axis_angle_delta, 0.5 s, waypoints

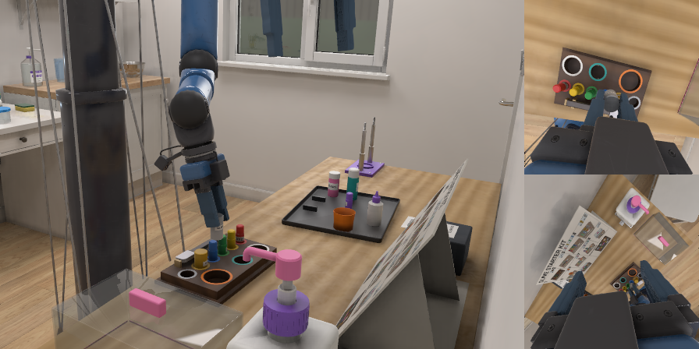R 731 -84 483, 15 3 -99, -36 -93 -8, 94. L 451 -18 126, 27 11 -96, 34 -94 -1, 26. Base. Camera 1193 -606 517, -69 66 -30, 68 73 4

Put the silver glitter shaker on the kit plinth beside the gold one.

left position: 0.2 -7.2 -3.8; rotation: -0.87 0.37 -0.34 0.4; gripper: 2.0
base: 0.0 0.0 0.0
